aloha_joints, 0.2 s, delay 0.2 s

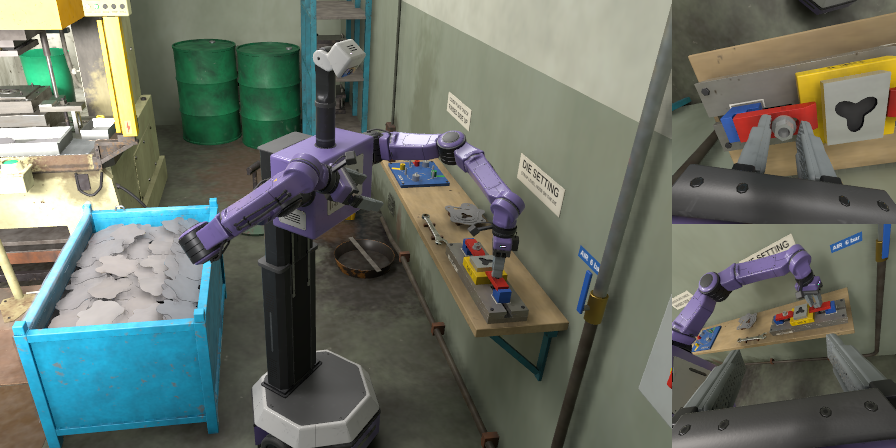R joints 137 103 84 129 118 83 -31, 357 -241 415, 36 82 -44, 80 -51 -31, 94. L joints 102 14 66 60 83 93 -144, 619 90 107, 1 0 -100, -37 93 0, 31. Torso joints 790. Base. Camera 1030 -1367 1018, -50 73 -47, 82 57 1
[1.785, 0.242, 1.147, 1.055, 1.455, 1.620, -2.519, 0.33, 2.387, 1.789, 1.472, 2.254, 2.056, 1.441, -0.540, 1.00, 0.790, 0.000, 0.000, 0.000]

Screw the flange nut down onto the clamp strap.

[1.785, 0.240, 1.146, 1.054, 1.457, 1.620, -2.550, 0.33, 2.387, 1.789, 1.472, 2.254, 2.056, 1.441, -0.540, 1.00, 0.790, 0.000, 0.000, 0.000]
